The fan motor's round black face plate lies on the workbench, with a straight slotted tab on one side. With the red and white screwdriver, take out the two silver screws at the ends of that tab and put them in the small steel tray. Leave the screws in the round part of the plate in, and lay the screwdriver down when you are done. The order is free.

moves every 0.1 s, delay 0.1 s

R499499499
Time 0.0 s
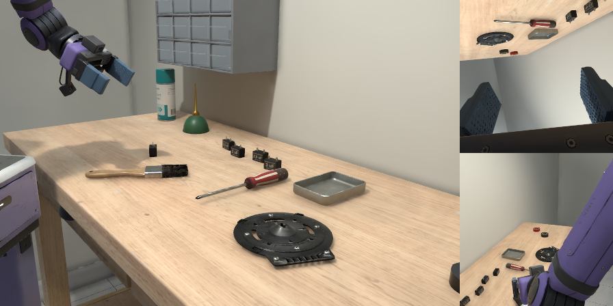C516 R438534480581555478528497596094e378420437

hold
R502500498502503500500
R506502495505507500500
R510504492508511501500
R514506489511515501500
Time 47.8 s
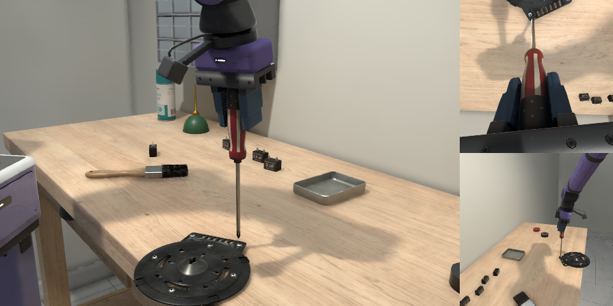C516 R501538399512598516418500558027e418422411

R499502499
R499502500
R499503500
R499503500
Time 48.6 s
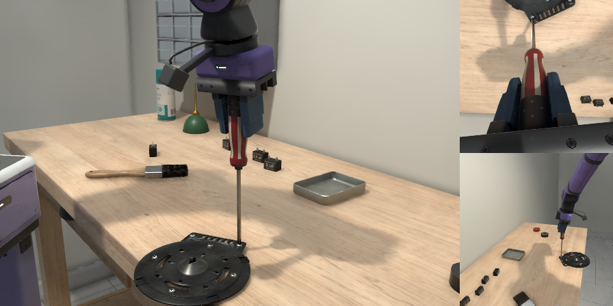C516 R502540399510598517413500550027e419423411

R499504501500487500500
hold
hold
R499504500500499499500
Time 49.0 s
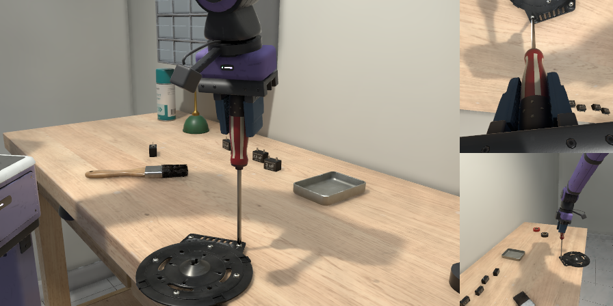C516 R502540399508598517410500544027e420423409

hold
hold
R499504501500497499500
R499503501500494499500
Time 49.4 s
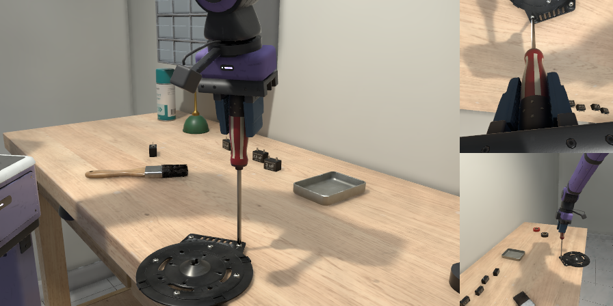C516 R501540399508598518409500541027e420422409

hold
hold
R499503501500496499500
R499503501500494499500
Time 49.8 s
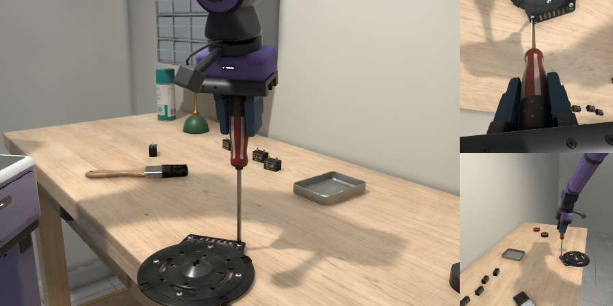C516 R501540399507598518407500536027e421422408

R499503501500495499500
hold
hold
R499507501500498499500
R499511501500497499500
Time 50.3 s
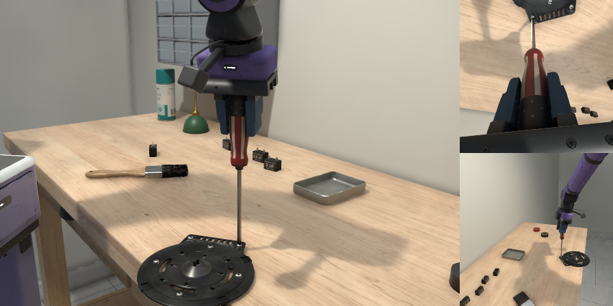C516 R501540400506598518406500534027e421423408

R499515502500496499500
R499519502500496499500
R499520502
R499520502500497499500
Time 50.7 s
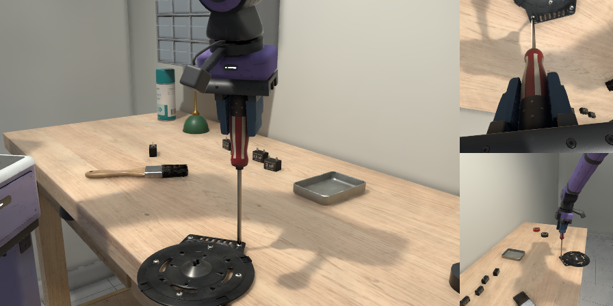C516 R501540400506598518405500532027e421423408

hold
hold
R499521502500495499500
R498522503500489499500
R497522503500473499500e515508495
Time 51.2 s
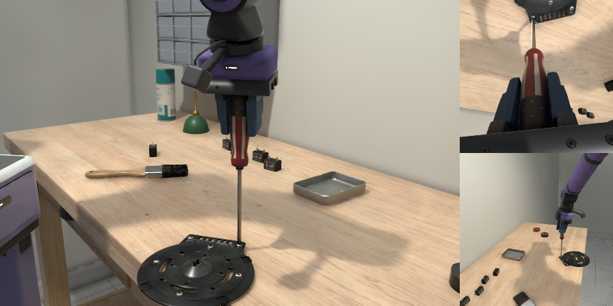C516 R501540399505598518404500529027e422423407

R495522503500459499500e517509492
R495522502500460500500
R496522502500469500500
R497522502501482500500
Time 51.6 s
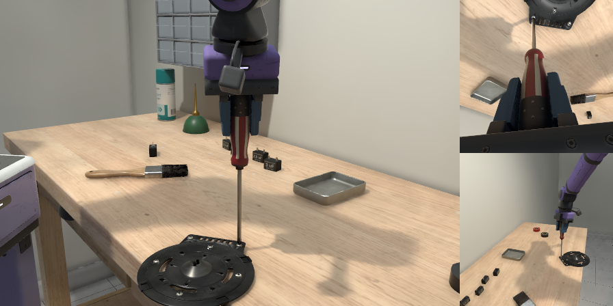C516 R500540400496598518402500482027e424423404

R498522502501493499500
hold
hold
R497512501501485499500
